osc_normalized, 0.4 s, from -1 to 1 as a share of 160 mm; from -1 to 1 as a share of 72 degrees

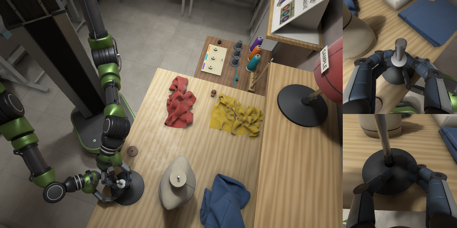R 690 -43 31, 63 58 -52, 72 -69 9, 34, tips 0 -26 145, 12 25 146, -12 25 146. L 697 0 138, 69 -7 -72, -13 -99 -2, 23, tips 0 21 145, 12 -22 146, -12 -16 145. Camera 862 104 926, -37 25 -89, 52 86 3

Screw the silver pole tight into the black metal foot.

[0.002, 0.003, -0.002, 0.000, 0.000, 0.000, 0.43, 0.000, 0.000, 0.000, 0.000, 0.000, 0.000, 0.000, 0.000, 0.000, -0.001, 0.005, 0.005, -0.004, -0.004, -0.148, 0.89, 0.000, 0.000, 0.000, 0.000, 0.007, -0.005, 0.000, -0.007, 0.003]
